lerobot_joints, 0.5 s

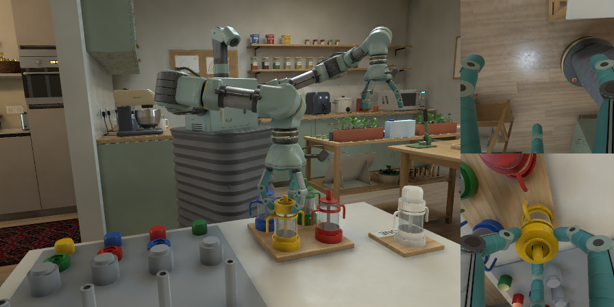R joints 96 41 -105 79 -113 96 -98, 577 -299 124, 0 0 -100, 27 -96 0, 49, tips 0 -32 145, 28 17 145, -28 17 145. L joints 118 47 -101 81 -119 128 -102, 526 340 336, 0 0 -100, 0 -100 0, 142, tips 0 82 147, 71 -41 147, -71 -41 147. Torso joints 320. Base. Camera 1006 -870 373, -72 67 -17, 68 73 -4
{"right_j1.pos": 96.0, "right_j2.pos": 41.4, "right_j3.pos": -105.0, "right_j4.pos": 78.8, "right_j5.pos": -112.7, "right_j6.pos": 95.8, "right_j7.pos": -98.3, "right_grip.pos": 35, "right_thumb_x.pos": 0.0, "right_thumb_y.pos": -32.4, "right_thumb_z.pos": 145.5, "right_index_x.pos": 27.9, "right_index_y.pos": 16.5, "right_index_z.pos": 145.3, "right_middle_x.pos": -28.2, "right_middle_y.pos": 16.7, "right_middle_z.pos": 145.4, "left_j1.pos": 118.0, "left_j2.pos": 47.3, "left_j3.pos": -101.0, "left_j4.pos": 81.0, "left_j5.pos": -118.9, "left_j6.pos": 128.5, "left_j7.pos": -102.3, "left_grip.pos": 100, "left_thumb_x.pos": 0.0, "left_thumb_y.pos": 82.0, "left_thumb_z.pos": 146.6, "left_index_x.pos": 71.1, "left_index_y.pos": -41.0, "left_index_z.pos": 146.5, "left_middle_x.pos": -71.1, "left_middle_y.pos": -41.0, "left_middle_z.pos": 146.5, "t1.pos": 320.0, "forward.pos": 0.0, "left.pos": 0.0, "turn_left.pos": 0.0}

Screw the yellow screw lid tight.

{"right_j1.pos": 91.4, "right_j2.pos": 41.9, "right_j3.pos": -98.2, "right_j4.pos": 78.1, "right_j5.pos": -118.1, "right_j6.pos": 100.0, "right_j7.pos": -49.7, "right_grip.pos": 24, "right_thumb_x.pos": 0.0, "right_thumb_y.pos": -13.5, "right_thumb_z.pos": 138.3, "right_index_x.pos": 3.7, "right_index_y.pos": 2.2, "right_index_z.pos": 133.9, "right_middle_x.pos": -4.1, "right_middle_y.pos": 1.6, "right_middle_z.pos": 134.4, "left_j1.pos": 118.0, "left_j2.pos": 47.1, "left_j3.pos": -101.1, "left_j4.pos": 80.5, "left_j5.pos": -118.9, "left_j6.pos": 128.5, "left_j7.pos": -102.6, "left_grip.pos": 100, "left_thumb_x.pos": 0.0, "left_thumb_y.pos": 82.0, "left_thumb_z.pos": 146.6, "left_index_x.pos": 71.1, "left_index_y.pos": -41.0, "left_index_z.pos": 146.5, "left_middle_x.pos": -71.1, "left_middle_y.pos": -41.1, "left_middle_z.pos": 146.5, "t1.pos": 319.2, "forward.pos": 0.0, "left.pos": 0.0, "turn_left.pos": 0.0}
